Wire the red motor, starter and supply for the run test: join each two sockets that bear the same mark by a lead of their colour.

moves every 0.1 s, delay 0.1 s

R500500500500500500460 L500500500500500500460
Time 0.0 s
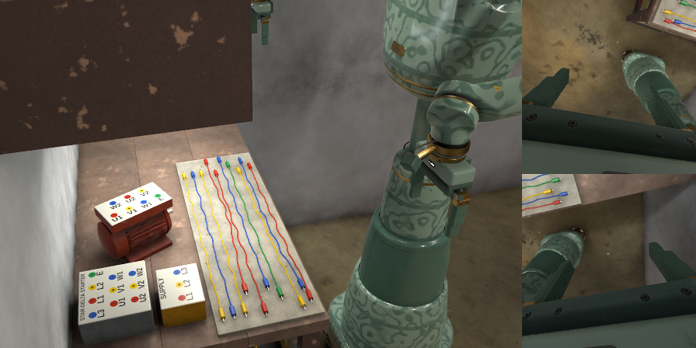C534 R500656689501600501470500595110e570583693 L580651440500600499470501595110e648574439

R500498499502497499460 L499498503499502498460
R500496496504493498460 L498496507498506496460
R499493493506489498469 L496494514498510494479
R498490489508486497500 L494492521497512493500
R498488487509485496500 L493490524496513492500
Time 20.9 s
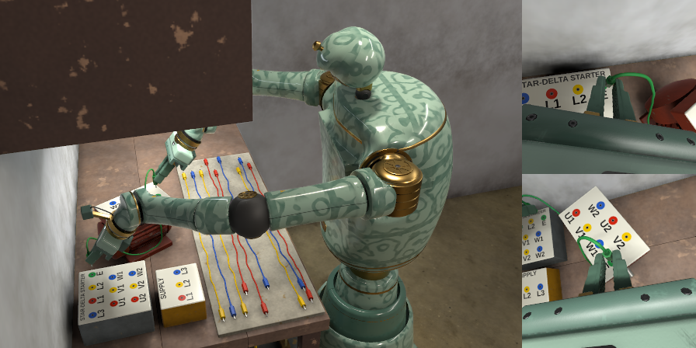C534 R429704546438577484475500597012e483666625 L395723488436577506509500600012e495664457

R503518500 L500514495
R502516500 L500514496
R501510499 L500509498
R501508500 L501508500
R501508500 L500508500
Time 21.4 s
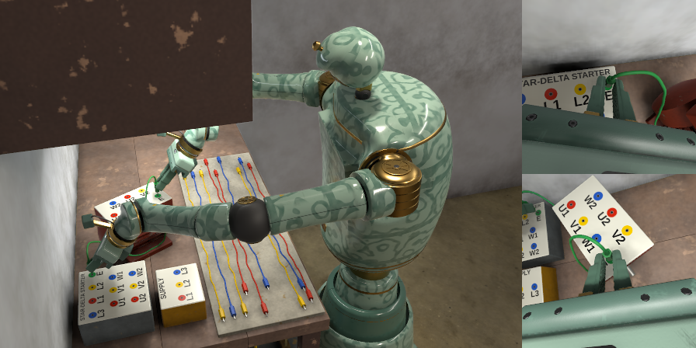C534 R429711546438577483475501597012e484670625 L395728486436576506509500600012e495668457

R501506500500500500500 L501507500
hold
hold
R500505500500500499500 L501505500500500499500
R500509500500500498500 L501509500500500498500
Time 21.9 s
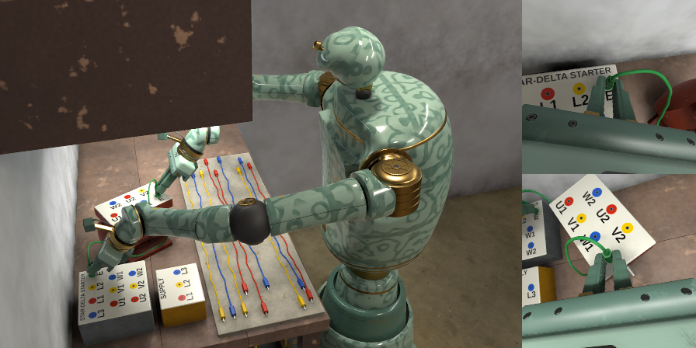C534 R429713546437576483475501597012e484671625 L395730486435576506509500600012e495669458

R500511500501500497500 L500512500500500497500
R500512500501500497500 L501512500
R500513500 L501513500
L501513500500500497500
hold
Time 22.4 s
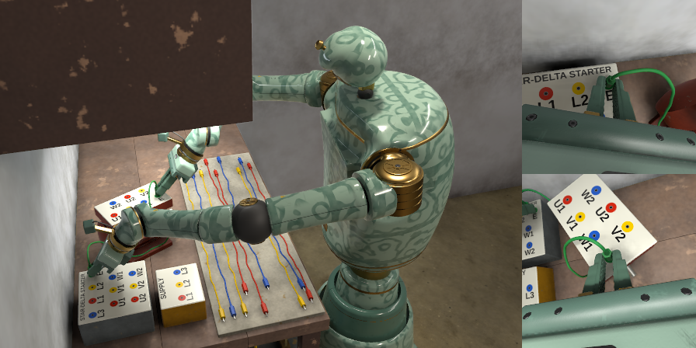C534 R429714546437576483475501597013e484672625 L394732486435576506509500600012e495671460

hold
R500505500501500497500 L501505500500500498500
R501499500500500499500 L501499500500500500500e500492493
R501497500 L501498500
L501497500
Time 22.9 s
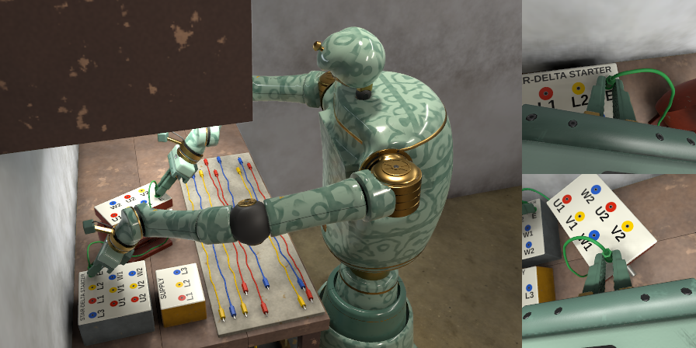C534 R429715546437576483475501597012e484672625 L394732486436576506509500600012e495670459

hold
hold
R501497500500500501510 L501497500500500501510
hold
L502498500
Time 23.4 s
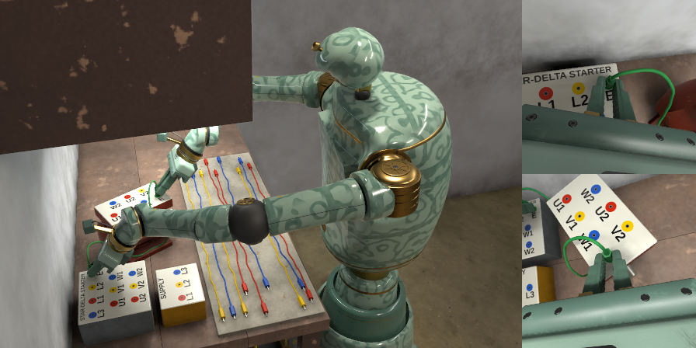C534 R429714546438576483475501597016e484672625 L394732486436576506509500600019e495669458

hold
R502498501 L502498499
R505492502 L505492499
R509484504502498499500 L511484499498502498500
R514478507506495497500 L517477498495504495500
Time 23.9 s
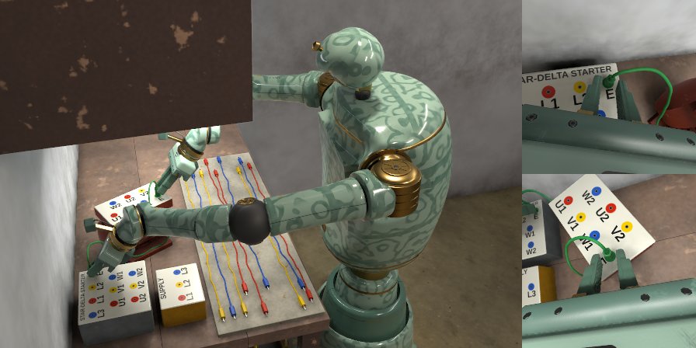C534 R430712546437576483475501597022e484671626 L395730486435576506509500600022e495667456

R516476512510492494500 L522475497493507492500
R516477517512490493500 L526476496491509490500
R516482522513489492500 L528480496490509489500
R515487527514489491500 L531483496489509488500e505477492
R512493530514489492500 L533487495489510488500e505478493
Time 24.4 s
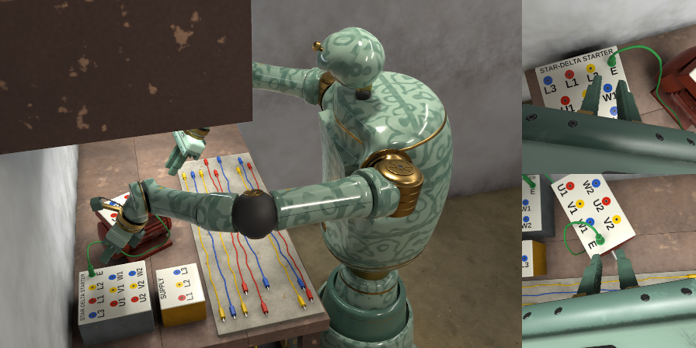C534 R438701554448584489460487591022e485660630 L407718484447585502522512597022e498656448

R509499532514489492500 L533490494489510488500
R508504533514489492500 L534493493489510488500
R506506532514489492500 L535496494489510488500
R505508531514489492500 L535499494489510488500
R504511531514489492500 L535500494489510488500
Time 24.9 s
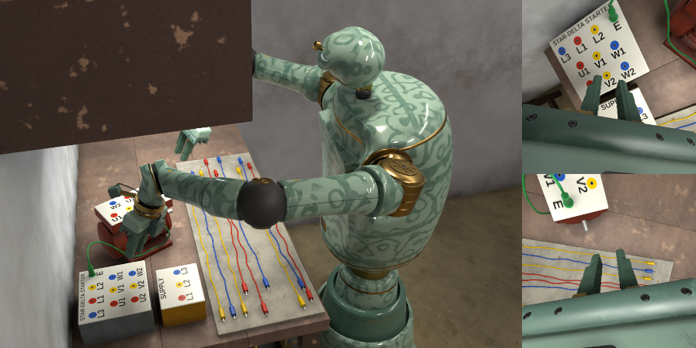C534 R443700571462593502439473575022e490656637 L425713481465593492543524587022e501646443

R503512531514489492500 L534502494489509488500
R502513530514489492500 L534504494489509488500
R502514530514490492500 L534506493489510488500
R502515529514489492500 L534508493489510488500
R501516527514489492500 L533508494489509488500
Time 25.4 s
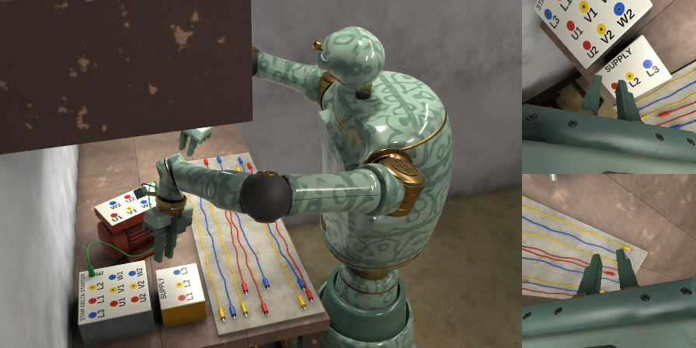C534 R444707588475595521421467552022e492657641 L444714478483596477564529571022e503641442

R500517527514489493500 L533510494489509488500
R500518527514489493500 L533511494489510488500e497495509
R500518526514490493500 L532512495489510488500
R500519525514490493500 L531514495489510488500
R500521524513489492500 L530516495489509488500
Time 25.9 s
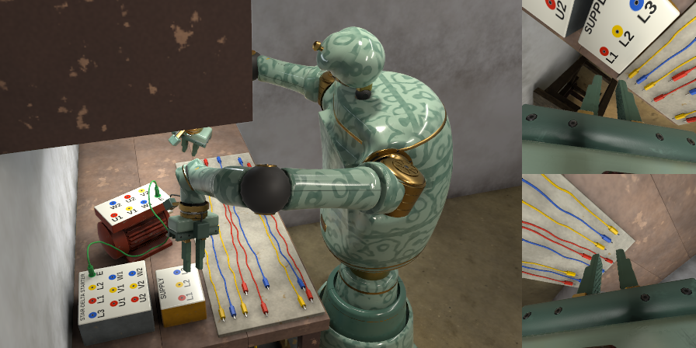C534 R445717603482590540408470525022e493661642 L461720475496591459581526552022e502639445

R499522523514489492500 L528517495489509489500
R499522522514489493500 L527518495489510489500
R499524520513489493500 L526520495489510488500
R499525518513489492500 L523523496489509488500
R499525515514489492500 L519524497489509489500e490528515
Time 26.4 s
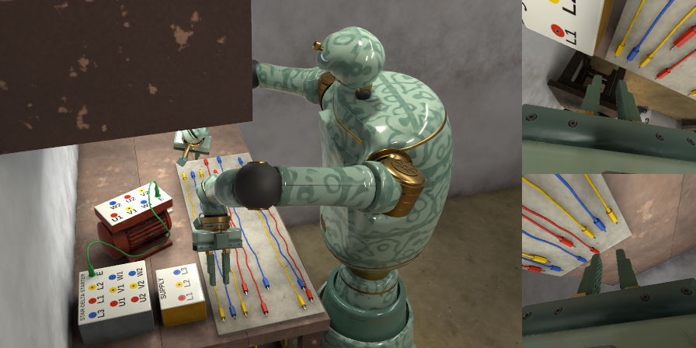C534 R444729616484579559402482499022e492668641 L476730472506580441594516531022e498643452

R499523511514489493500 L513523498489509490500e491530515
R500519506513489494500 L508519499491509490500e493527515
R500513502510491495500 L504513500493507492500e496523511
R500507501506495496500 L502508500495505495500e498517506
Le499508502
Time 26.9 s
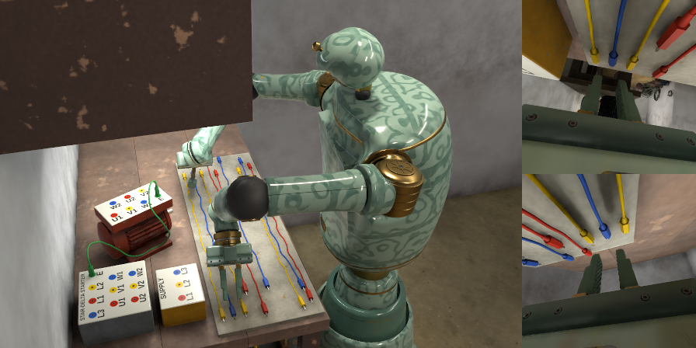C534 R443741621481566573403498477022e490676636 L482741471509566426599502513022e494657460

hold
L500499500500500500500
hold
R500504500500499500500 L500503499500500500497
R499511500 L499510498
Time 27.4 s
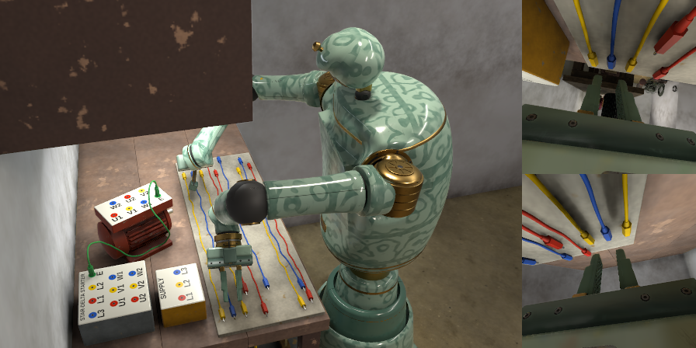C534 R443742621481565574403500475022e490677635 L482742471509565424599500511021e494659461

R498515499500499501500 L499514497
R499514499 L499514499e501516499
R500511500 L500511500e501516499
R501507500 L500507500500500500500e501513497
R501504500 L501504500e501509497
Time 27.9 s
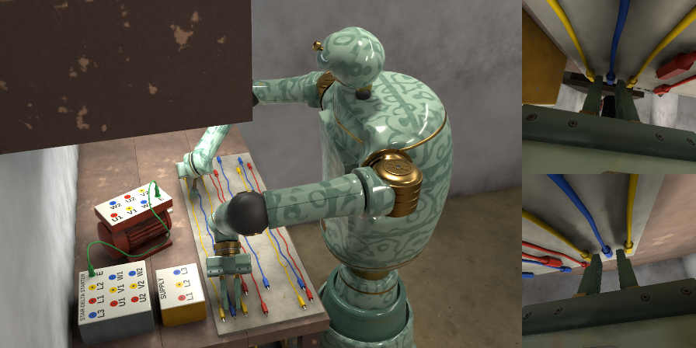C534 R442749621480564574403500474022e490681634 L482749470509564424599500512019e494666460

Le501504499
hold
hold
R500500500500500500478 L500500500500500500481
hold
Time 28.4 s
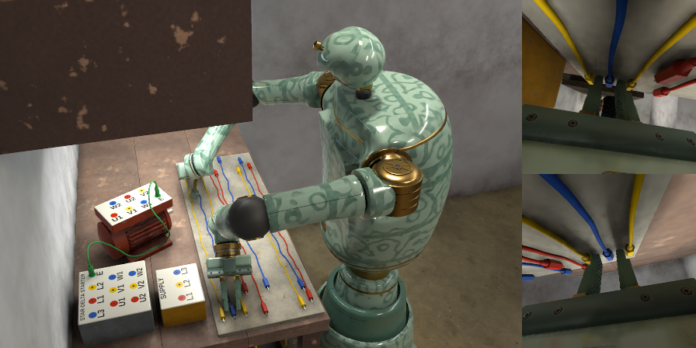C534 R443750621480564574403500474022e490681633 L482750470509564424599500512015e495668459

hold
hold
hold
hold
R501490498496502501500 L500492501504498502500
R501479496490505503500 L499483502509497504500
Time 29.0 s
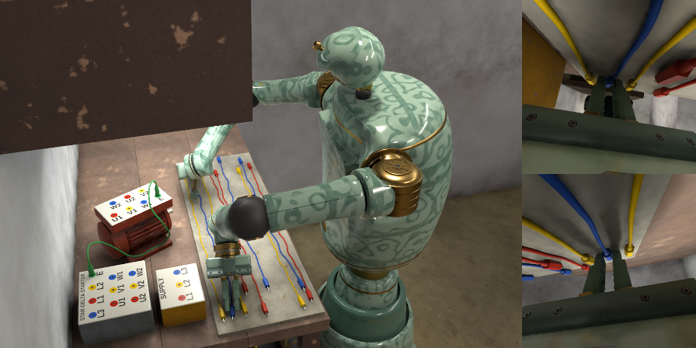C534 R443749621480565573403499474012e490681633 L482749470509565424599500512012e495668459

R499466492486507504500 L496472503513496505500
R496458488484508504500 L492465504514495506500
R492454484483509504500 L488462504515494506500
R490455481483509504500 L486462503516494506500
R488456479484509504500 L484463502516495506500e516484470
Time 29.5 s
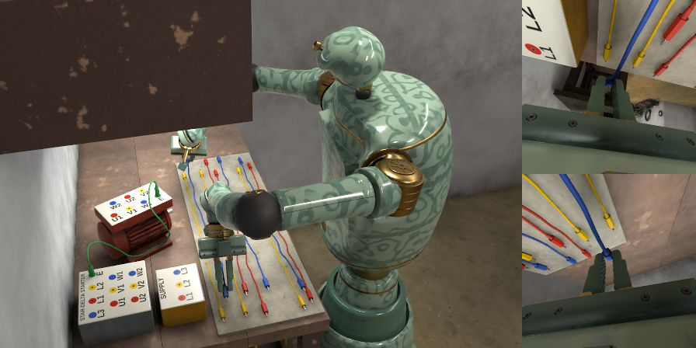C534 R440729615483582555401486490012e492670640 L477732472507583445597506522012e499655446

R487457478484509504500 L481463502515495506500
R485460476483508504500 L479465502515495506500
R483461475483508504500 L477466502516495507500
R482462474483509505500 L476467501516494507500
R481463472483509505500 L475468501515495506500
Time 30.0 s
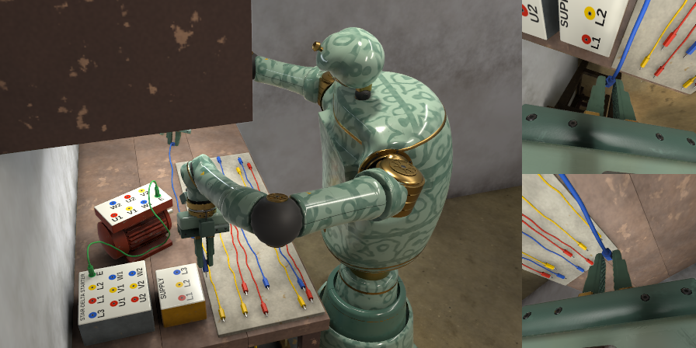C534 R431707602484594530403479513012e490659639 L466712473500596473594510533012e507647432

R480465471484508505500 L473470501515495506500
R480467470484508505500 L472471502516495507500
R479469469483508505500 L470472502516495507500
R478470468483508505500 L468474501515495507500
R477472466483509505500 L467477502515495507500
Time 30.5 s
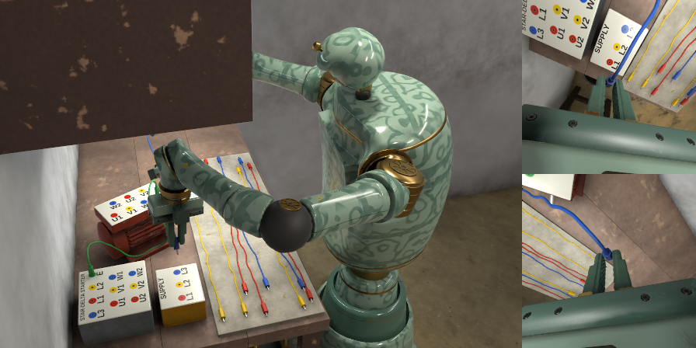C534 R420688585478597502409478535012e486653630 L450696474490599502589508545012e511646427

R476474464483509505500 L465480503516494507500
R475477463483509505500 L462484504516494507500
R475481462483509505500 L461489505515495507500
R474485460483509505500 L461499507515495507500
R474489459483509506500 L463509508516494508500
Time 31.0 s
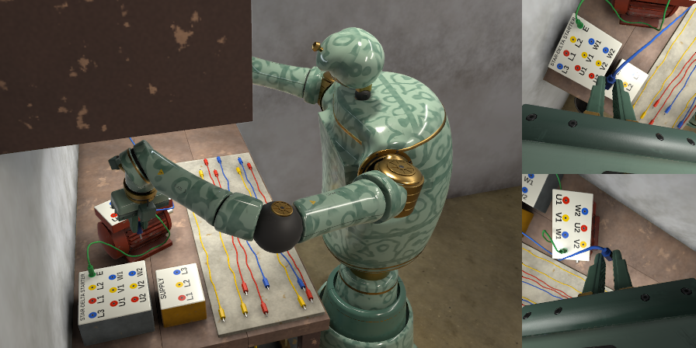C534 R406676564469592476418486555011e481650617 L429688476477593529583503555012e508650431

R476500457483509506500 L469521509516494508500
R479513458483509505500 L476532512515495507500
R485527465486508505500 L485538512513495506500
R492538471489506504500 L493541512510496505500
R501544480494503502500 L500541512506498503500
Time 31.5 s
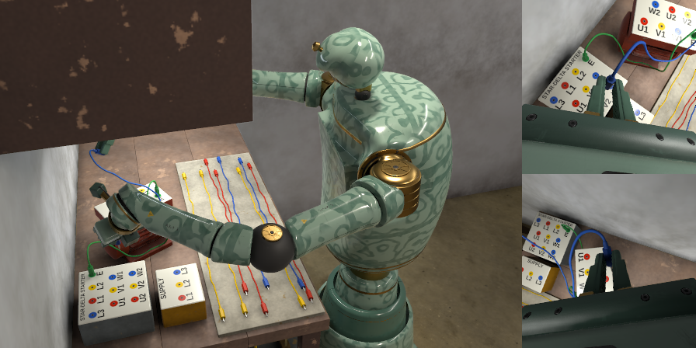C534 R395683543456579457428498570011e478657605 L416703481463579549577496564012e505665434

R507547488498501501500 L505540511e503520500
R510544495 L507537510
R511537499 L509530508
R510527501 L508523505
R507517501e502506508 L506514503
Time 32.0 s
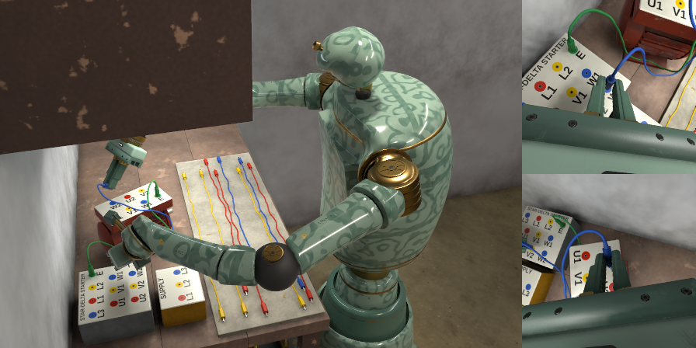C534 R399706538454577455430500571011e479671608 L418722486461576551577496564012e507676433

R503508501
L502501501
R501499500
hold
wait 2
L500500500503500503500
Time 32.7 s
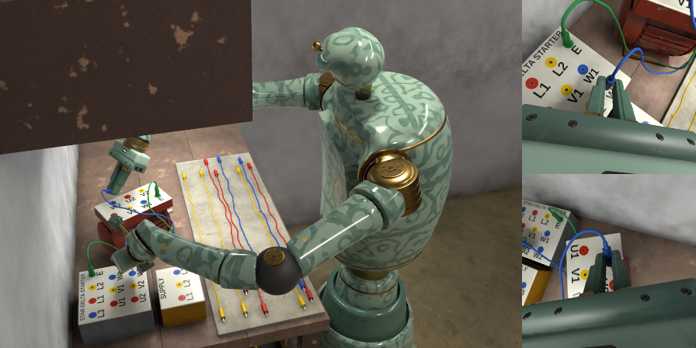C534 R400709538454577455430500571011e479673610 L419725487461576552577496564012e508679432

L500500501506500506500
L500501501509500508500
L500501501510500509500
L500500502509500508500
L500500501507500506500
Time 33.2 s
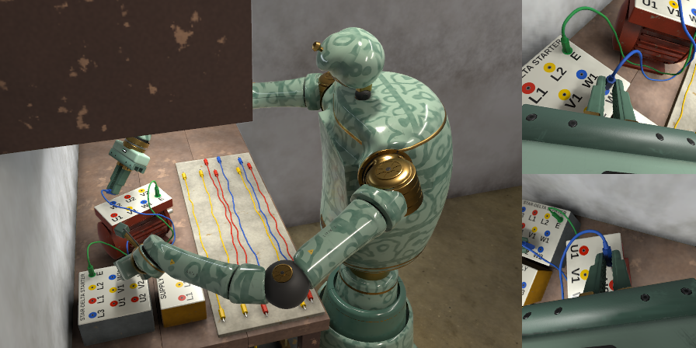C534 R400709538454577455430500571011e479673610 L419726487453564561577496564012e512685429

L501500500504500504500
L501500500
hold
hold
L501502500
L501504500500500499500
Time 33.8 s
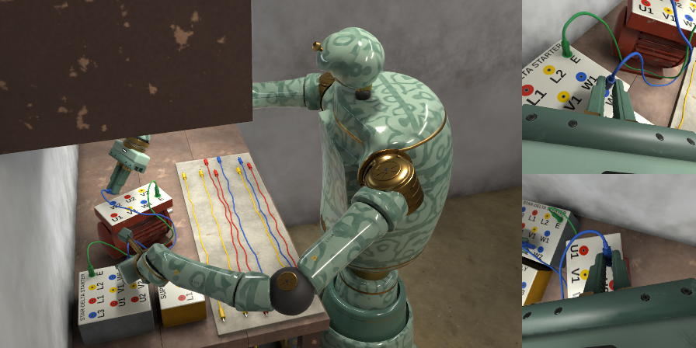C534 R400709538454577455430500571011e479673610 L419726487450558564577497563012e515688428

L500506500
L500507500
L501508500
L501507500
L501507500
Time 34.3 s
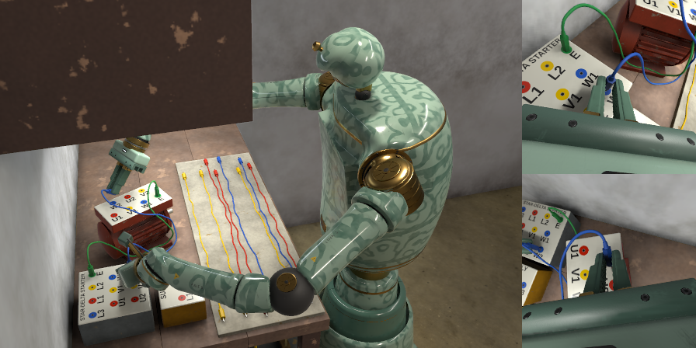C534 R400709538454577455430500571011e479673610 L419729487450558564577496563012e515690429

L500502501
hold
hold
L500505501499500500500
L500510501498500499500
L500512501
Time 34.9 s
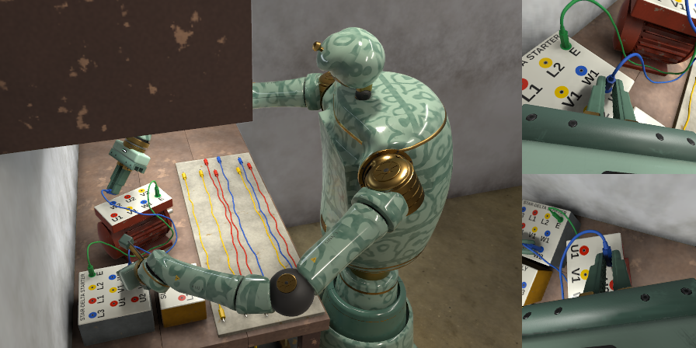C534 R400709538454577455430500571011e479673610 L419731487450559564577497563012e515691430

L500513501498500498500
L500514501
hold
hold
hold
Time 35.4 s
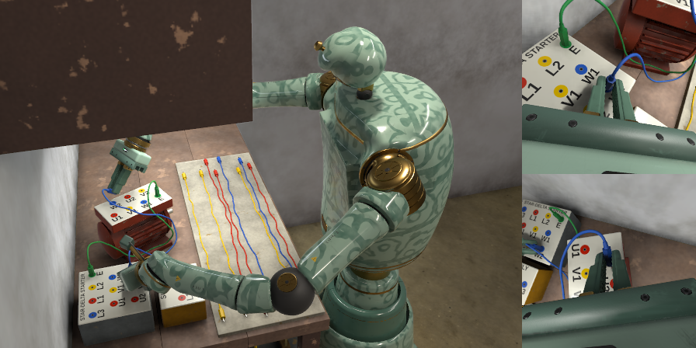C534 R400708538454577455430500571011e479673610 L419732487450559563577497564012e514691431

R500494500 L500511501499500498500
R501486501 L500507501
R505477502502497500500 L500504500499501499500e499497500
R511470503505493499500 L500501500500501499500
R519465503506490498500 L500500501500500500500
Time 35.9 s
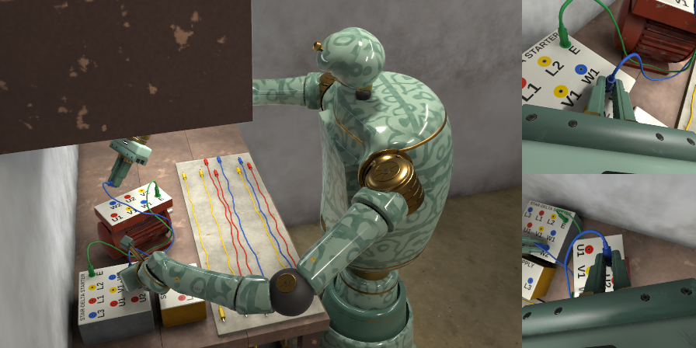C534 R402701539456578455427498569011e479670611 L419732487450559564577497563012e514691430

R525465504507489498500
R531468505508488498500
R536474506508488498500
R540480507508488498500
R541487508508488498500
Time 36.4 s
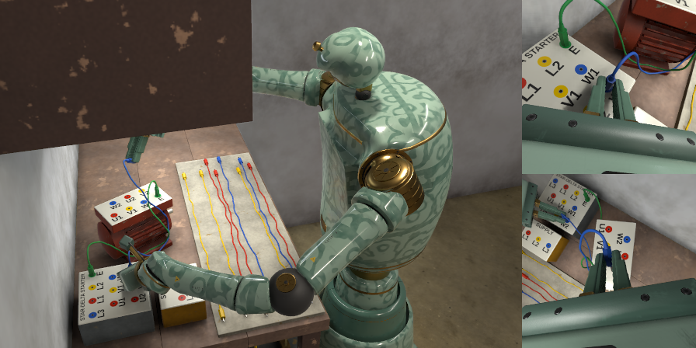C534 R418684541467585459415492552011e480659617 L419732487450559564577497563012e514691430

R543495508508487497500
R544502508508487497500
R543509509508488497500
R540516509508488497500
R536524509508488498500
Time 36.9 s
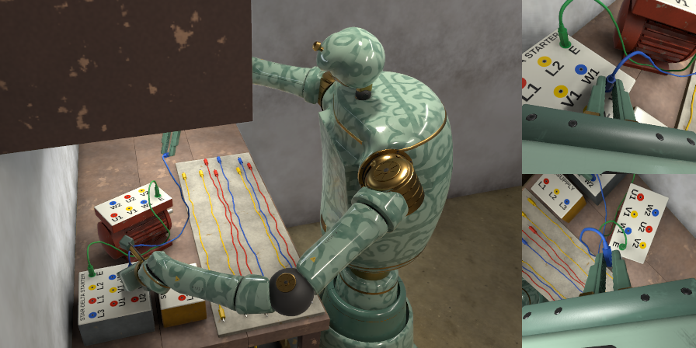C534 R441685546479591466405489529011e484655626 L419732487450559564577497563012e514691430

R532530509508488498500
R528535508508488497500
R523538507508488497500
R519540507507488498500
R515541507507489498500
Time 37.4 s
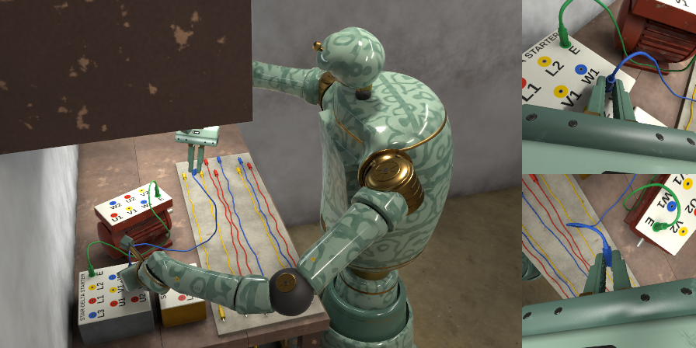C534 R456703550489596476401490505011e485661631 L419732487450559564577497563012e514691430

R510542506508489498500
R507543506508488499500
R505543505508488499500
R503543505508489499500
R500541505507489499500
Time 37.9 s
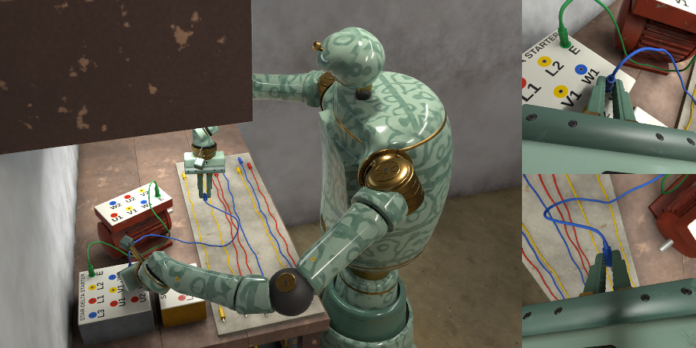C534 R461726553497599489402495482011e485672629 L419732487450559564577497563012e514691430

R499538504507489499500
R498533504506491499500
R498528503505493499500
R498523502
R498518502
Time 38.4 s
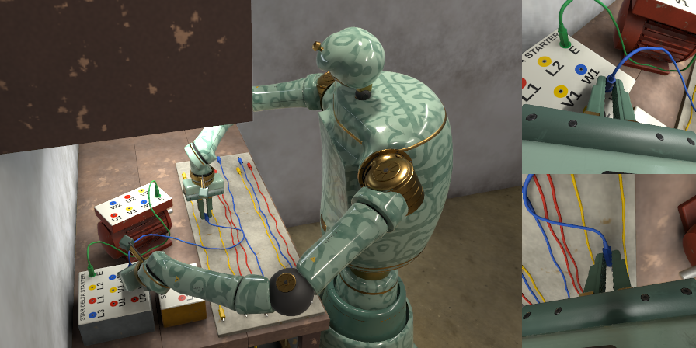C534 R460745555501600500406500465011e485682623 L419732487450559564577497563012e514691430

R499511501
R500507501500499500511
R500503500
R500501500
hold
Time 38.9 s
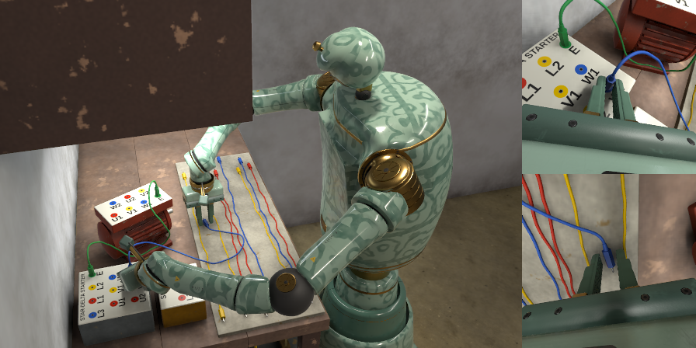C534 R459750556500600500407500464022e486685622 L419732487450559564577497563012e514691430

R500499500501501501500
R500498500505501502500
R501498500509500504500
R501497500513500505500
R501496500516500506500
